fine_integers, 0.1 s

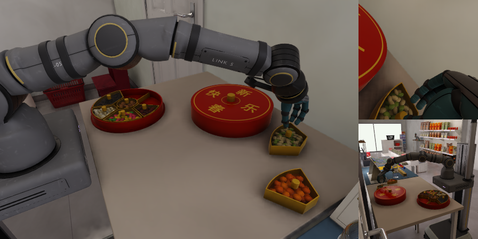R 683 -210 921, 5 1 -100, 100 8 5, 19, tips 12 23 104, 18 55 105, 3 55 105. Base. Camera 215 -508 1254, 36 76 -54, 89 -46 -5
68303,-20959,92051,21091,22901,612,1927,1224,2317,10416,1808,5491,10496,329,5517,10515,0,0,0

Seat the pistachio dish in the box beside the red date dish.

68526,-21220,91841,21130,22771,657,1943,1235,2301,10417,1805,5416,10497,331,5523,10512,-2,-3,-1
